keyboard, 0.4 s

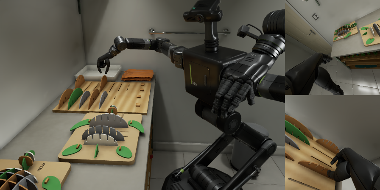R -264 442 1499, -9 100 1, -98 -9 16, 10, tips 15 29 125, 15 65 126, 7 43 74, -10 40 66, -21 39 60. L 232 252 544, 0 100 0, 90 0 43, 96, tips 15 12 123, 21 -106 124, 4 -106 125, -13 -107 122, -28 -104 102. Base. Camera 1362, 0 38 93, 100 1 0

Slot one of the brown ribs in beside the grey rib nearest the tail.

R> a1 f1 x1
